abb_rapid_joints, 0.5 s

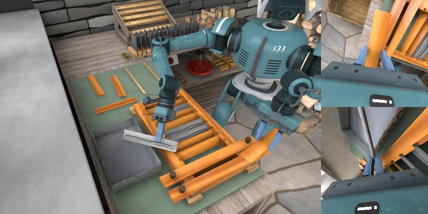R joints 85 38 -87 87 -114 56 -56, 637 -142 907, 58 24 -78, -73 -27 -62, 6. L joints 101 43 -84 100 92 -95 42, 495 181 1001, 19 -2 -98, -25 -97 -3, 39. Torso joints 318. Base. Camera 1061 214 1544, -58 -48 -66, -63 77 0
T_ROB_R: MoveAbsJ [84.8,38.2,-86.6,87.5,-113.9,56.0,-55.6], vmax, fine, tool0;
T_ROB_R: g_MoveTo 5.8;
T_ROB_L: MoveAbsJ [101.0,42.8,-84.0,100.0,91.6,-95.0,42.5], vmax, fine, tool0;
T_ROB_L: g_MoveTo 38.7;
Set_torso [318.0];
Set_base [0.0,0.0,0.0];

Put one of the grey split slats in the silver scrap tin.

T_ROB_R: MoveAbsJ [86.1,24.8,-88.7,57.3,-120.1,59.9,-40.8], vmax, fine, tool0;
T_ROB_R: g_MoveTo 0.4;
T_ROB_L: MoveAbsJ [101.1,42.8,-83.9,99.9,91.7,-95.2,42.5], vmax, fine, tool0;
T_ROB_L: g_MoveTo 29.3;
Set_torso [316.2];
